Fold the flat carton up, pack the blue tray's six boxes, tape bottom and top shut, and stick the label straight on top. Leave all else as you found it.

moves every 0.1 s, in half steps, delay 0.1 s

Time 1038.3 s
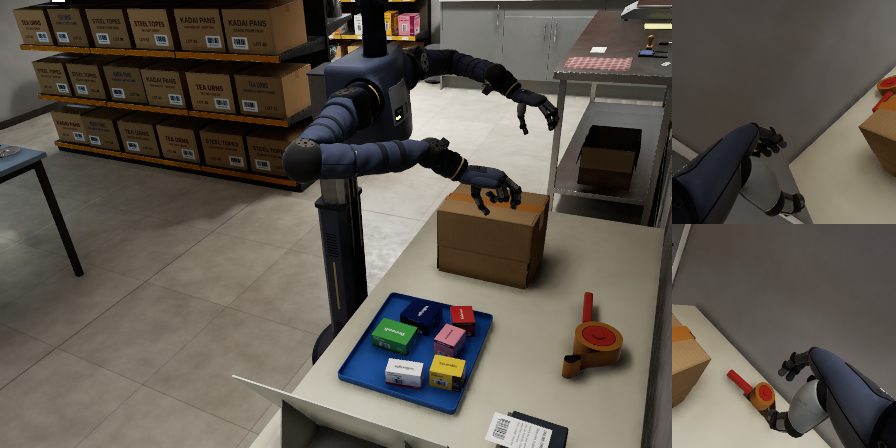C529 R583668551534594493592466481050t515514624i524579625m507579625r490541566l478539560e470619529 L644668672525594477430534562071t515496624i521410625m504411625r487410622l472409608e591639775

hold
hold
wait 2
Re498510501 Le500498500
Le499506498
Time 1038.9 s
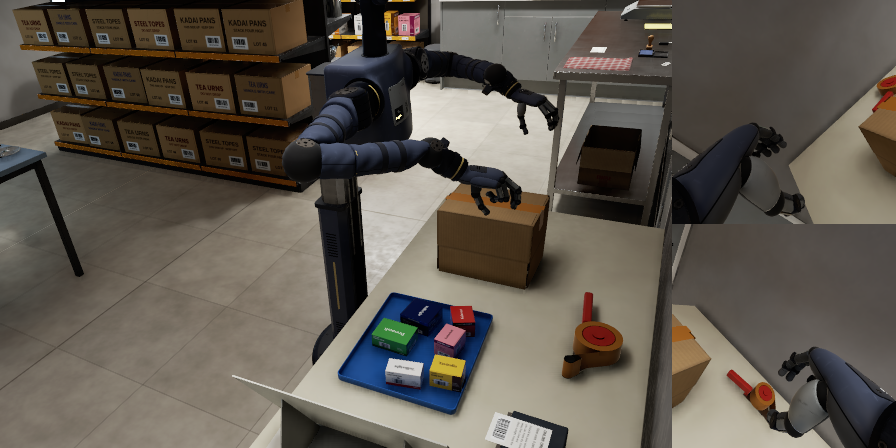C529 R583668551534594493592465481050t515514624i524579625m507579625r490541566l478539560e469620529 L644668672525594477430534562071t515496624i521410625m504411625r487410622l472409608e591638775

R498502501
Re498510501 Le499502498
hold
Re497512503
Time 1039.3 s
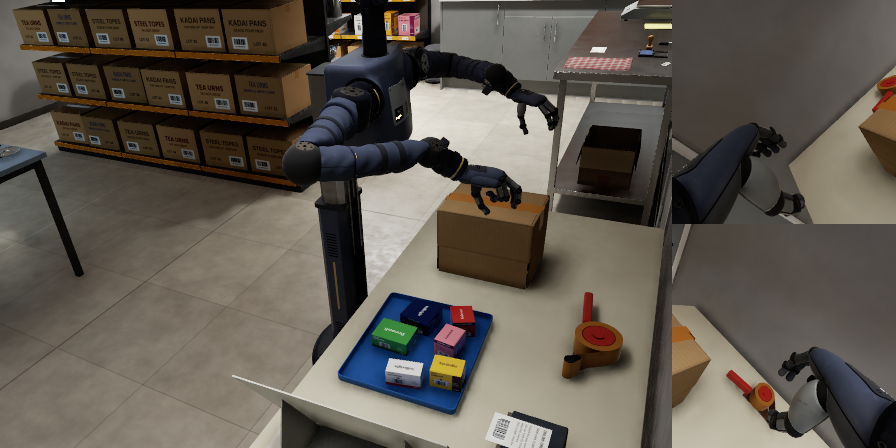C529 R583668551533594493592466480050t515514624i524579625m507579625r490541566l478539560e469622529 L644668672525594477430534562071t515496624i521410625m504411625r487410622l472409608e591639775

hold
Re498512501 Le498502501
hold
Re498514501 Le498500501
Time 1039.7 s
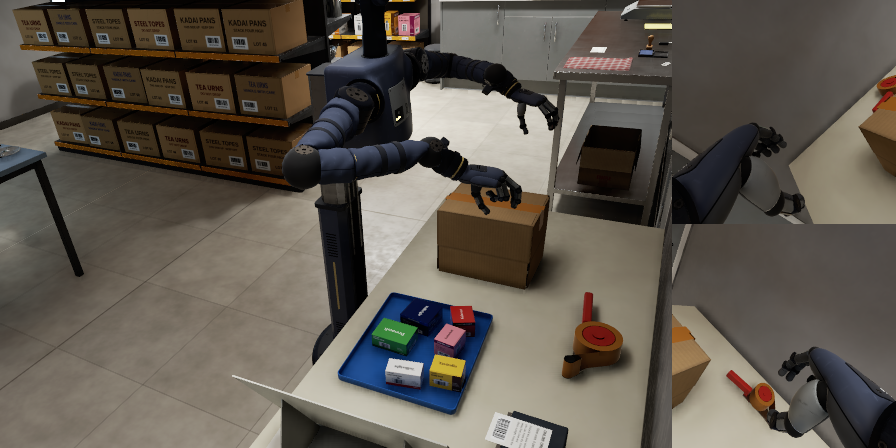C529 R583668551533594493592466480050t515514624i524579625m507579625r490541566l478539560e469623530 L644668672525594477430534562071t515496624i521410625m504411625r487410622l472409608e591640775

hold
Re497514503
hold
Re499516503
